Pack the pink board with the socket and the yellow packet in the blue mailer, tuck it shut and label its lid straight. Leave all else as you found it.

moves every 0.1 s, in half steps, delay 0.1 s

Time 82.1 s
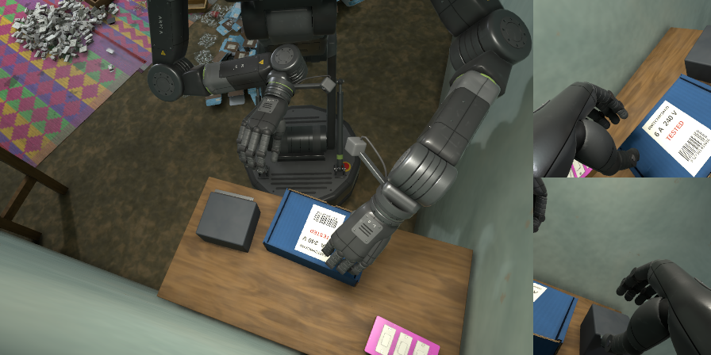C564 R473677339482573434461433436049t515513625i521577626m504577626r487578621l473580609e415677401 L511673287490599508570501571043t514482625i521424625m504424625r488424622l472422610e576635363

R494490515e502508516
L499496498
hold
hold
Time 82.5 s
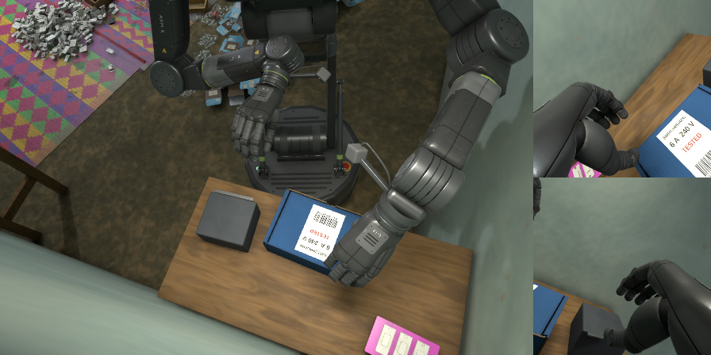C564 R471675341480573435462433437046t515516625i521577626m504577626r487578621l473580609e415678403 L511671284488599507568503573042t514482625i521424625m504425625r488424622l472422610e575634362

hold
hold
hold
R500498503
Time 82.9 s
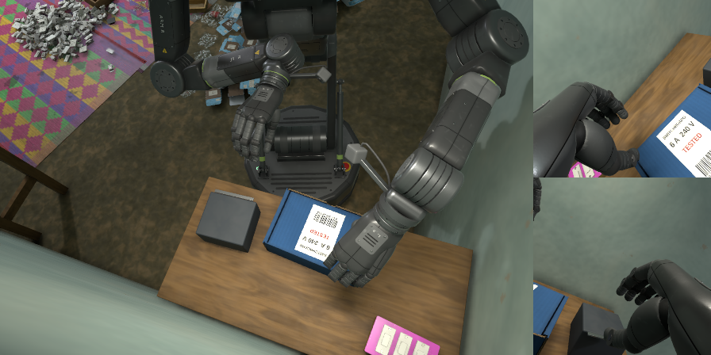C564 R471675341480573435462433437046t515516625i521577626m504577626r487578621l473580609e415678403 L510671284489599506568503573042t514482625i521424625m504425625r488424622l472422610e575634362

hold
hold
hold
hold
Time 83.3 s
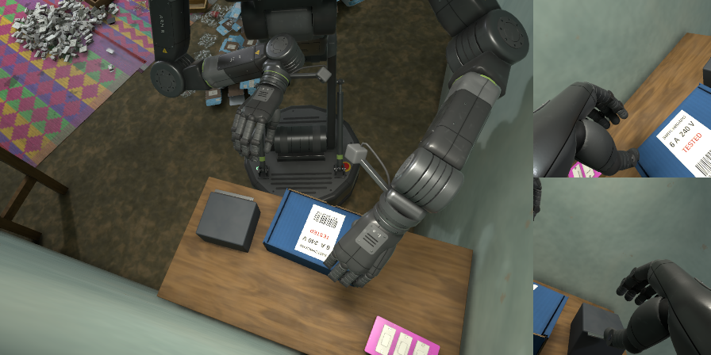C564 R471675341480573435462433437046t515516625i521577626m504577626r487578621l473580609e415678403 L510671284489599506568503573042t514482625i521424625m504425625r488424622l472422610e575634362

done
